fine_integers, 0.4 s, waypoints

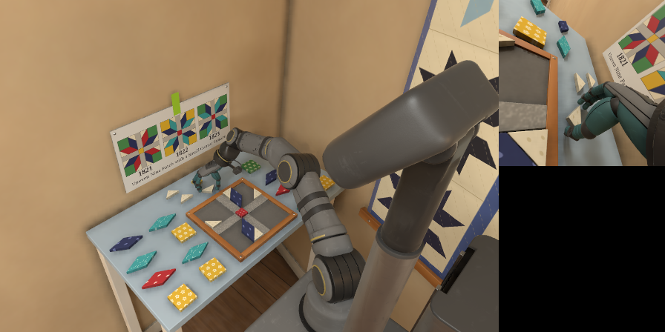R 627 -83 841, 0 0 -100, 62 78 0, 45, tips 12 10 105, 18 68 106, 3 68 105. Base. Camera -133 481 1691, 55 -55 -63, -70 -71 1
62695,-8276,84096,10336,29625,19,4530,1244,1005,10478,1761,6815,10595,312,6776,10547,0,0,0

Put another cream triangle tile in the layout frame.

62715,-8161,83552,10327,29619,16,4190,1244,1305,10478,1761,6615,10595,312,6476,10547,-19,11,0
